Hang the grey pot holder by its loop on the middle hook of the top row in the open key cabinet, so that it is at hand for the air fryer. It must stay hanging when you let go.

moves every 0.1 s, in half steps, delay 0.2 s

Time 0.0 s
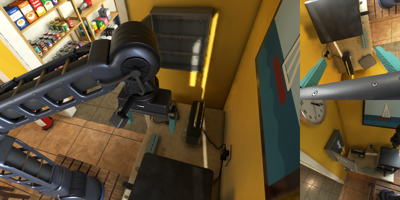C551 R485602311500600500405500530110e368589299

hold
R500512510498498501500
R503534526498496501500
R508562551496494501500
R510588569494490502500
R512604584491488502500
R511612589491488502500
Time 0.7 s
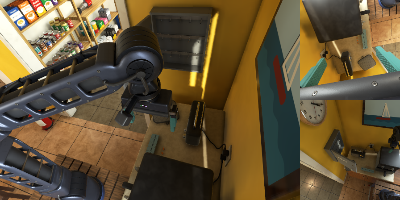C551 R486610316499600498404499527110e368589299

R512614591491488502500
R512616591493488504500
R512616591493488504500
R512618591494488502488
R509618590493488501500
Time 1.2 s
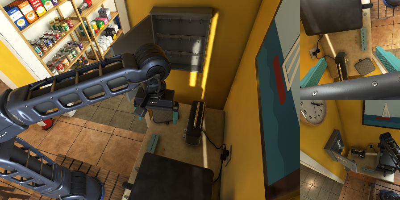C551 R488632334497600492402499519110e371589301

R510618588493488501477
R508616589493488501500
R510618588496488501483
R508618589496488501500
R510620588496490501489
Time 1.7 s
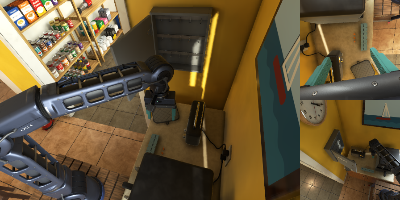C551 R490656352497599487401499511075e379589304

R509620586496490501500
R509620586496490501488
R506620586496490498500
R507620585496490498489e573516539
R504622584496488498500
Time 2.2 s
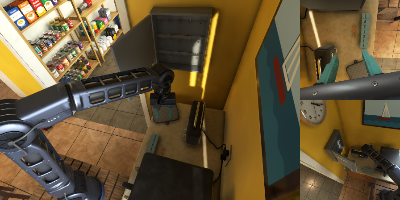C551 R492679369497599483400498504052e392591311

R506622583497488500500
R505624581497488500500
R505624581496490498500
R505624579496490498500
R503626580496490498500
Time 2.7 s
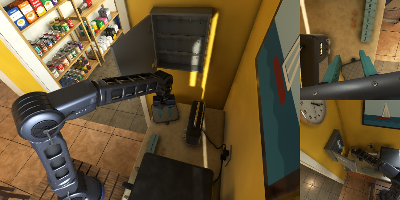C551 R493704385500598480400499497040e407595321

R504626577496490498500
R502628578496490498500
R503622573496490498500
R502616568496490498500
R501600548
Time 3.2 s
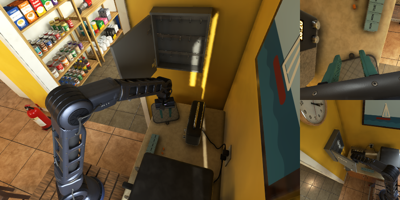C551 R494729400502597477401500490040e422604335

R501586523
R501566502
R501548492e524514507
R501530494
hold
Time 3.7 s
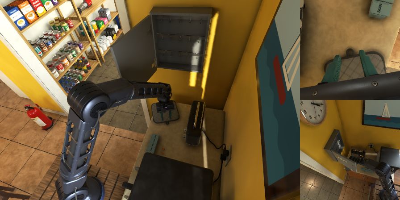C551 R494745405503597476401500487040e430611343

hold
hold
R500502500
R502516509
R503530516501500502500
R504540515
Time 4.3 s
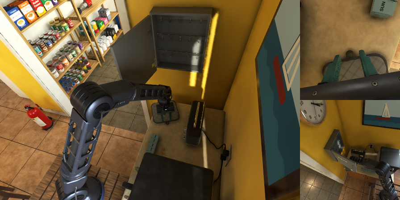C551 R494748405503597476401500487040e431611343

R504540505
R502538496
R502534493
R501530494
R501522494
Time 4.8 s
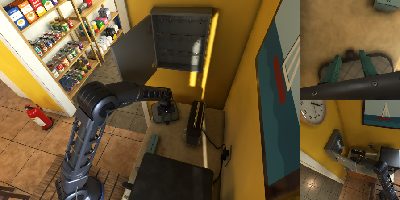C551 R495755406503597476401500487040e435615347

R499514496
R500508497
hold
hold
R500500500500500500460
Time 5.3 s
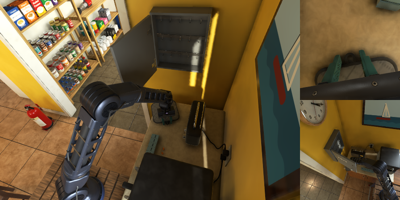C551 R495759406503597476401500487040e436616347

hold
hold
R500500500
hold
hold
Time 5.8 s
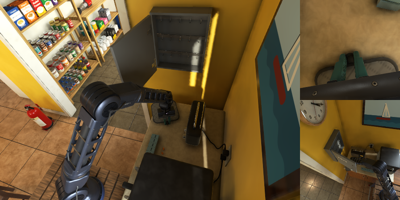C551 R495759406503597476401500487017e436616347

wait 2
R500490500
R500476500
R500456500
R500438500
R499432498
R499436498
R500454500
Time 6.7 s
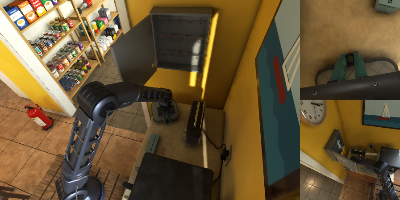C551 R495752406503597476401500487017e433613345

hold
hold
hold
hold
R510484500501492494500
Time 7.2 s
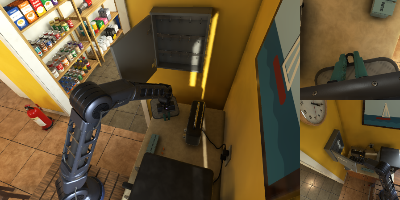C551 R495745406503597476401499487017e431611343

R523468499502482490500
R536446499503472482500
R547432500505464478500
R551422502505460475500
R552416504504456473500
R551416505503456475500
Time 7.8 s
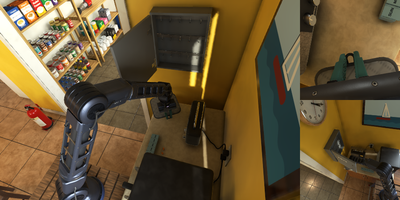C551 R500737406515597479404509473017e425607339

R550414508501456473500
R549414509501458473500
R547414510503458472500
R546412512503458472500
R543414511501456473500
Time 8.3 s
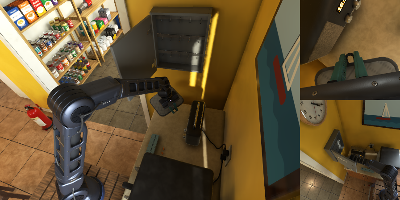C551 R510721407536592488419525446017e417601333

R540412514500458472500
R538414515500458472500
R535412518502458470500
R535412521502458470500
R531410522502458470500
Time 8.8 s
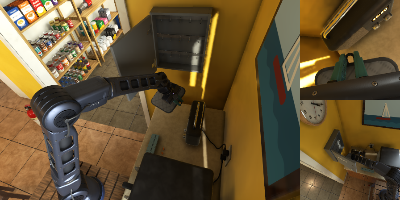C551 R519704410554584502444538426017e409597326

R527412524499458470500
R525410524499460470500
R523412525500460469500
R520410528500460469500
R516410529500460469500
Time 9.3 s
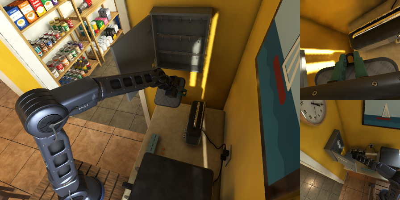C551 R525687414567572519475546415017e403594321

R514412530500460469500
R511410530500460469500
R508410532502460467500
R504412533501462466500
R499410534501462466500
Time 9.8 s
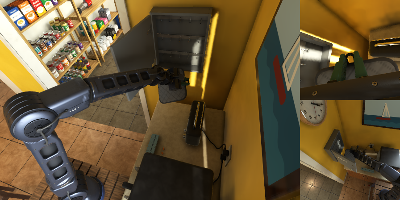C551 R528669420573557539509548413017e398593317

R497412534501462466500
R495412535501462466500
R492414538501462466500
R489412537503462466500e502498480
R485414538503462466500
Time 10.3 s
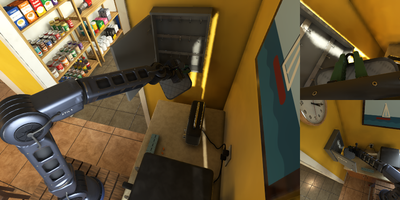C551 R528652426571540558542542419017e395592314

R484414537503462466500
R478414539502462465500
R475414539502462465500
R472416538503462466500
R469416538503464466500
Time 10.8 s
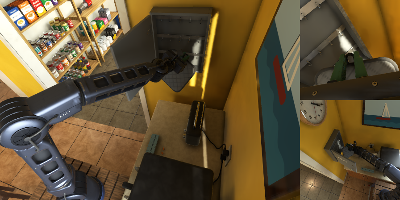C551 R525635434562523575569530434017e395592312

R468420539505464465500
R463420540505464465500
R462422539505464465500
R464430535503466469500
R467442529503472475500
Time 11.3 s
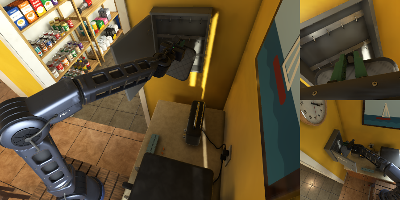C551 R519619442545509589588512455017e397592312

R480464519502482483500
R488482510
hold
hold
hold
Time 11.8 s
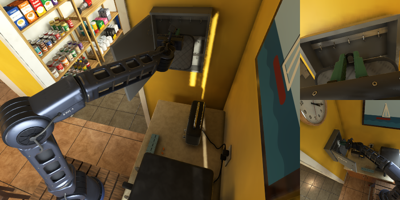C551 R514610447532502595595500468017e398592313

R507498525
R515496550
R521498573
R522498578e565520529
R523498572
